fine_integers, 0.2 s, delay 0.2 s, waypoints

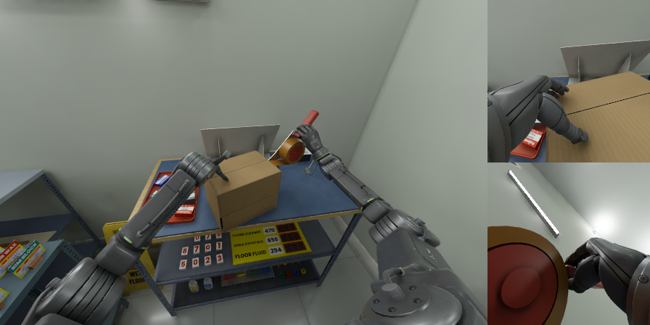R 616 -560 1154, 99 -16 3, 4 45 89, 16, tips 3 21 104, 17 47 103, 4 52 105, -9 57 103, -21 60 91. L 607 -194 1079, 17 -57 -80, -98 -13 -11, 81, tips 13 7 103, 18 -88 105, 3 -90 105, -11 -90 102, -23 -88 86. Base. Head -27 33. Camera 130 -45 1443, 74 -38 -55, -46 -89 0
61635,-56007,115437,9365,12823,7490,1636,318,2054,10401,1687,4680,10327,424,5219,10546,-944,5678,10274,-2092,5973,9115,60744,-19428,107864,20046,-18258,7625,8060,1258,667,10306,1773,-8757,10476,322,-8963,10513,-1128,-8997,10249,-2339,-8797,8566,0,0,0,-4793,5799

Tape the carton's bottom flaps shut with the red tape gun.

61805,-56095,116287,8605,13065,6831,129,2245,6153,8397,1680,4247,10129,421,4927,10456,-1097,4961,10103,-2680,5268,9024,60722,-19708,107069,19981,-18191,7492,8060,858,470,10305,1746,-8877,10398,296,-8997,10475,-1427,-8315,10512,-2338,-8802,8591,52,-16,1,-4829,5811
